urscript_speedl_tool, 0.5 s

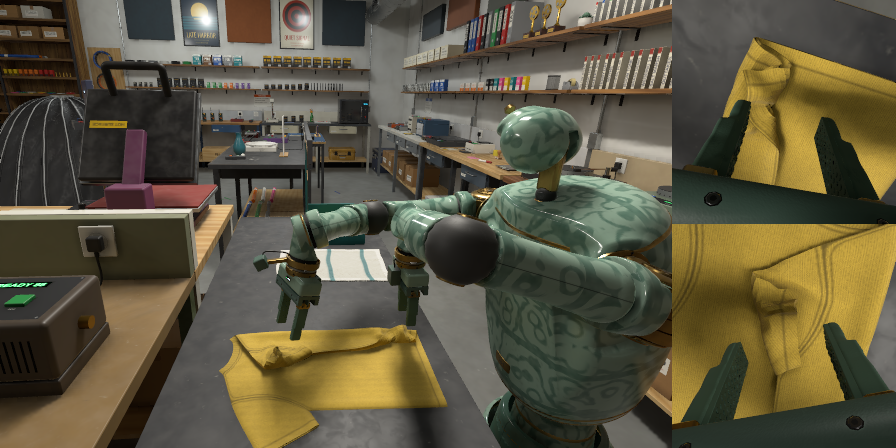R -91 462 698, -21 97 -11, -51 -1 86, 60. L 166 460 752, 1 100 1, 13 0 -99, 51. Base. Camera 1349, 1 32 95, 100 -2 0

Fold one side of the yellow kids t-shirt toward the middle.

speedl(in_tool([0.002, -0.002, 0.005, -0.01, 0.00, 0.04]), a=5) # right
rq_move(117) # right
speedl(in_tool([0.005, -0.005, 0.004, -0.02, -0.01, 0.05]), a=5) # left
rq_move(137) # left
set_base([0.000, 0.000, 0.000])
